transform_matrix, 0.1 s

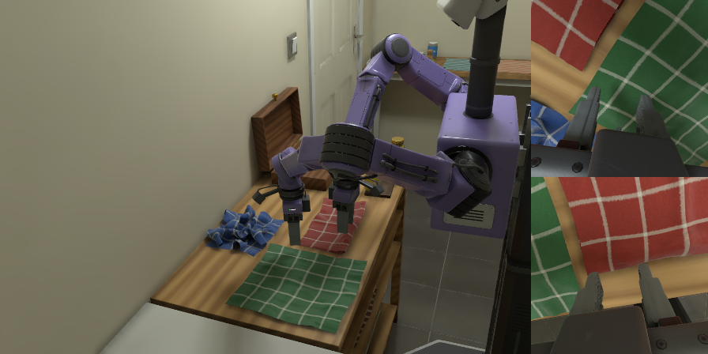R 355 87 868, 3 0 -100, -5 -100 0, 42. L 470 183 871, -3 0 -100, -35 94 1, 43. Base. Camera 63 1287 1642, 36 -82 -45, -93 -37 -7
right matrix: 0.998 -0.048 0.029 0.355 -0.048 -0.999 0.000 0.087 0.029 -0.001 -1.000 0.868; gripper: 0.042
left matrix: -0.938 -0.346 -0.030 0.470 -0.346 0.938 0.002 0.183 0.027 0.012 -1.000 0.871; gripper: 0.043
base: 0.000 0.000 0.000

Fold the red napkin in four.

right matrix: 0.998 -0.047 0.029 0.349 -0.047 -0.999 0.001 0.101 0.029 -0.003 -1.000 0.867
left matrix: -0.989 -0.143 -0.035 0.479 -0.143 0.990 0.001 0.146 0.034 0.006 -0.999 0.868; gripper: 0.040
